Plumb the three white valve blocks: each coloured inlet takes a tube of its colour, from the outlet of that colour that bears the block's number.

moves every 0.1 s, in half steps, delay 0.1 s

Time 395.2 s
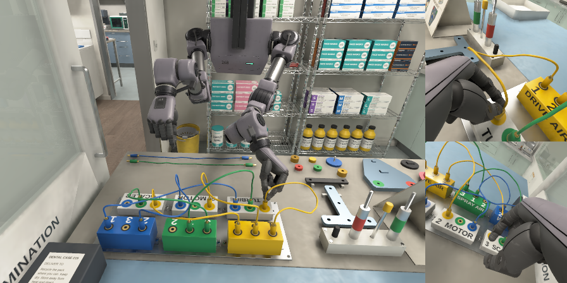C529 R475589414510599494487495401011t515528624i522565626m505543574r489540566l473538559e492580509 L544614382467571437407486533000t512455623i521450625m505456567r488459559l473461554e557586499

R505494495500498500500 L498502499t504502500i500501499m500501502r500501502l500500502
R508490492500494500500 L498504499t503512501i501491500m500500505r500501505l500501504
R511488489500492500500 Lt503516502i501486501m500501507r500501506l500501505
R513486488500492500500 L499502498t502515502i501485501
R517484485500490500500 L502498501t501510501i501492501m500500503
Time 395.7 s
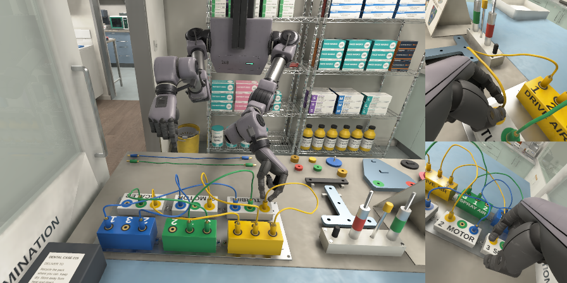C529 R477587412510599494490495401011t515528624i522565626m505543574r489540566l473538559e492578508 L544614382467571437407486533003t515466624i522440625m505457572r489460565l473462558e557586499

R517484485500490500500 L505492505t500504500
R517484485500490500500 L505486511t500501500i500501500
R515484488500492500500 L509478518503500497500
R517484487500490500500 L518464528512500492500
R517484487500490500500 L525442537525500485500
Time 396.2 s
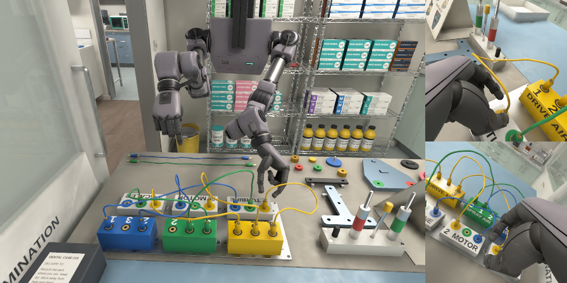C529 R481583409511599495498495400011t515528624i522565626m505543574r489540566l473538559e492572505 L545612384467571438407486533011t515472624i522435626m505456574r489460566l473462559e557588500

R517484485500490500500 L528420542537500475500
R515484486500492500500 L534402542545504469500
R515484486500492500500 L544396532546512465500
R517484485500490500500 L554400514542522466500
R517486487500490500500 L559410496537530467500
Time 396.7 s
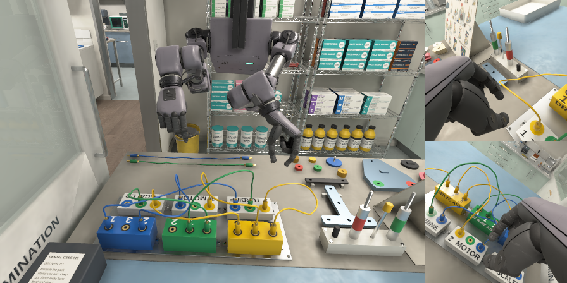C529 R485578405511599496507496400011t515528624i522565626m505543574r489540566l473538559e492566502 L556590395485593467406497535011t515472624i522436626m505456574r489460566l473462559e555579494

R513486488498492501500 L556426487529532471500
R510490491 L542450486519526480500
R505494496500496500500 L525472493511516489500
R502498499 L510488497
hold
